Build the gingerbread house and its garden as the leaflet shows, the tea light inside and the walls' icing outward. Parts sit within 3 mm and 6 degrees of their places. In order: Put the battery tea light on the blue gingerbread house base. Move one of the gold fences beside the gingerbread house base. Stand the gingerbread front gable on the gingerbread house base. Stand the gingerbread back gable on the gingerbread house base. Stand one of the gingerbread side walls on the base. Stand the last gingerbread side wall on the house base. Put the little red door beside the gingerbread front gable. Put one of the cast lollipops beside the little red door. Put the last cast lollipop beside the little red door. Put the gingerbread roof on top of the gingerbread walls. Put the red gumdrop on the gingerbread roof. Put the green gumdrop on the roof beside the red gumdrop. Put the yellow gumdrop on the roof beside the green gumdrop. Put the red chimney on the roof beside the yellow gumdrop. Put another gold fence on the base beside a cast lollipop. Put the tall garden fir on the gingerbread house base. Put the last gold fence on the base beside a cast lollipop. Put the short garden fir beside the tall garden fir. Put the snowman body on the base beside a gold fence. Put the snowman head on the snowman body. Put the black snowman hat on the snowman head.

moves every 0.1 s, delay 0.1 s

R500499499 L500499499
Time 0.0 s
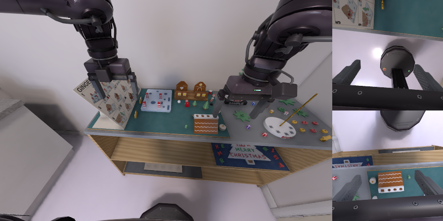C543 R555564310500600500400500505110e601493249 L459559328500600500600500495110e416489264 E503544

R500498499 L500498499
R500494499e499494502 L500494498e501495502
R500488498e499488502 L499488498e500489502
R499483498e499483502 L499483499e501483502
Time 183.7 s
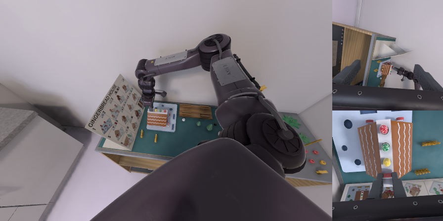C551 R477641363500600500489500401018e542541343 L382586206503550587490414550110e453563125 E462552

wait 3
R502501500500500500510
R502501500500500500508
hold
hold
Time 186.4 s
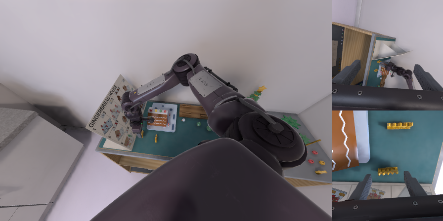C551 R460665334500600500499500400066e522555340 L382587206503550587490414550110e453564125 E462552

hold
R501503500
R501507499
R502512499500499500500
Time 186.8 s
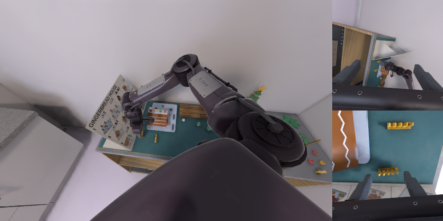C551 R460666333500600500499500400066e521556340 L382587206503550587490414550110e453564125 E462552

R501515500
R501513500
R502507500
R501502499
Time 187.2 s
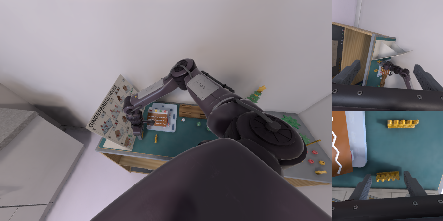C551 R460672333501600500500500400066e520559339 L382587206503550587490414550110e453564125 E462552

hold
hold
R502499500500500501460
R502500500500500501460
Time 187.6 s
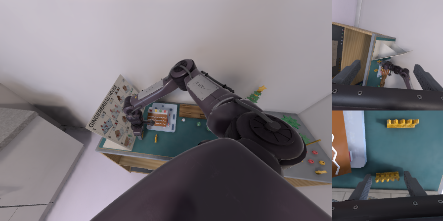C551 R460672333500600500500500400066e520559339 L382587206503550587490414550110e453564125 E462552

R501500500500500500460
hold
R501499500500500500460
R501499500500500500490
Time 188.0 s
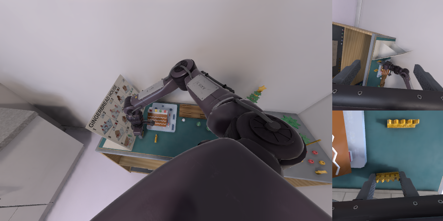C551 R460672333500600500500500400047e520559339 L382587206503550587490414550110e453564125 E462552

R502499500500500500490
R502499500500500500490
hold
R501500499
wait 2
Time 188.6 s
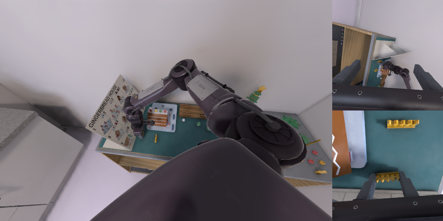C551 R460672333500600500500500400047e520559339 L382587206503550587490414550110e453564125 E462552

R501499500
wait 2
R502491500
R502481500500498501500e502485503
R505472501500492501500e508479505
R510468502500486500500e512478505
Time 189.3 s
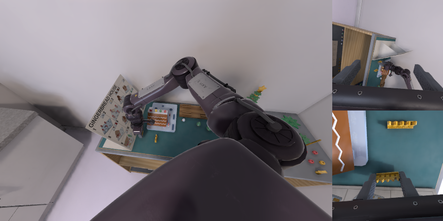C551 R460666333500600500503500400047e523553340 L382586206503550587490414550110e453564125 E462552

R516472503500478500500e515477504
R520479505500471500500
R521484505500469499500
R521484505500468499500
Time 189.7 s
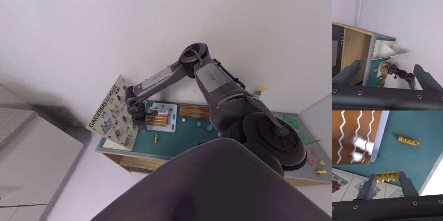C551 R467655335499600500539500408047e530544342 L382587206504550587490414550110e453564125 E462552

R521485505500468500500
R521486505500468500500
R521488505500468500500e520492500
R521489505500467500500e522495500
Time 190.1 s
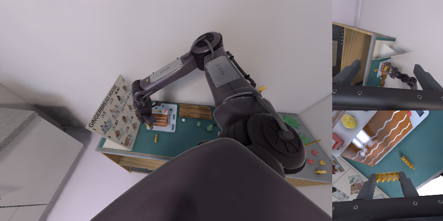C551 R476649337500600500578500438047e539538342 L382587206503550587490414550110e453564125 E462552

R521490505500467500500e523501500
R521491506500468500500e522499499
R522492505500468500500e522500498
R521491505500468500500e523502498
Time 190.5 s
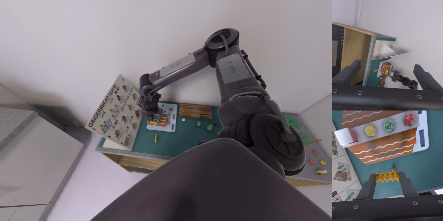C551 R485644340500600500599500484047e550537342 L382586206503550587490414550110e453563125 E462552

R521492505500468500500
R521492504500467500500e521499496
R521492505500467500500e523502495
R521493505500468500500e521502495
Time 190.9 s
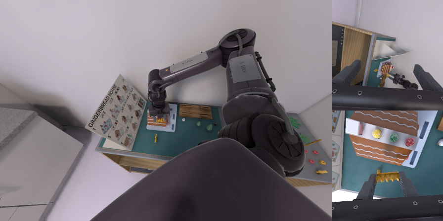C551 R493640342500600500594500533047e561537340 L382586206503550587490414550110e453564125 E462552

R521495505500468500500
R521500505500468500500
R521510504500467500500e518511495
R520519505500467500500e516519496
